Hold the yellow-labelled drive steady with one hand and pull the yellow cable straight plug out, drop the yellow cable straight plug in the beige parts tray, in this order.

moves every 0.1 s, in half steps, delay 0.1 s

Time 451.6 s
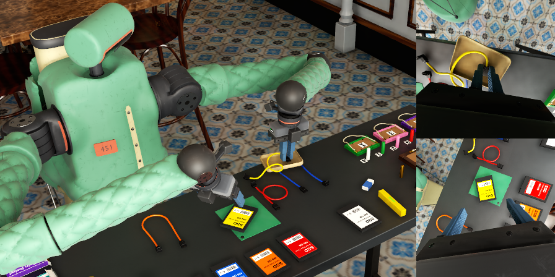C533 R497746556523585547590500456090e367722490 L544774636494600502591505541013e578757750

hold
hold
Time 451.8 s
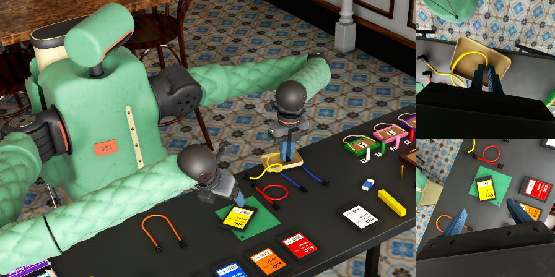C533 R497746556523585547590500456090e367722490 L544774636494600502591505541025e579757750

hold
hold
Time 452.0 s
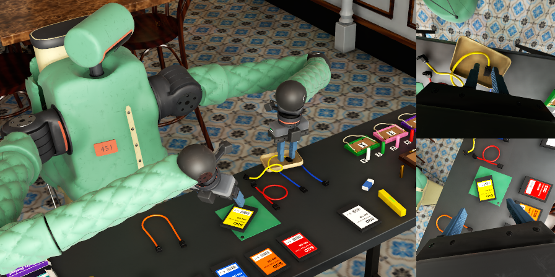C533 R497746556523585547590500456090e367722490 L544774636494600502591505541028e579757750

L498496501
L498486501
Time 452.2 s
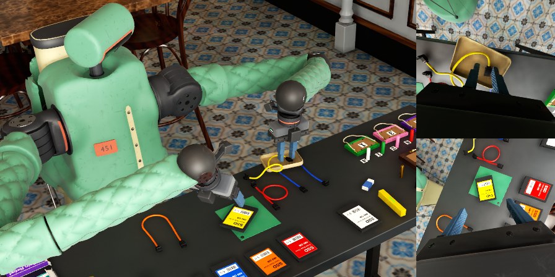C533 R497746556523585547590500456090e367722490 L544774636494600502591505541028e579757750

L498472501
L498454501
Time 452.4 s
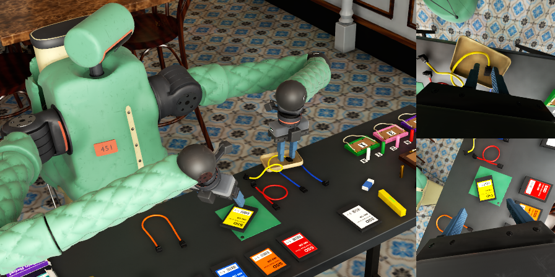C533 R497746556523585547590500456090e367722490 L544773636494600502591505541028e579757750

L498438501
L496426502
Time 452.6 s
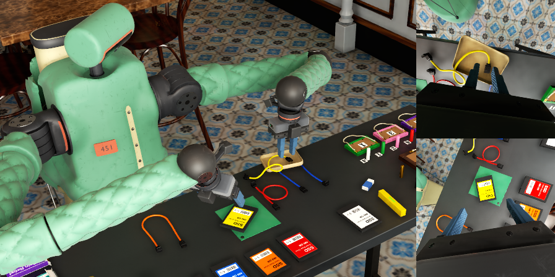C533 R497746556523585547590500456090e367722490 L544769636494600502591505541028e580754749

L496414502
L498416501
